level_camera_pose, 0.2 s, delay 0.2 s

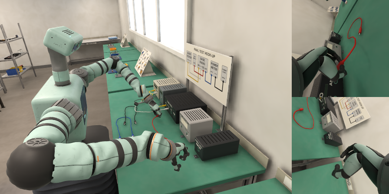R 97 502 508, 33 94 -3, 59 -18 78, 15, tips 14 20 90, 14 59 91, 5 36 62. L 41 626 1049, 33 94 3, -55 16 82, 2, tips 15 -28 90, 16 -48 91, 5 -37 53. Base. Camera 1553, -3 42 91, 100 7 0
R524626377533594497559482578015t500500500i500500500m500500500 L510656512533594503445516582002t500500500i500500500m500500500 B500500500

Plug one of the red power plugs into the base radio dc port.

Ri500501500 L508661523526596507466503594000t501491496i501509495
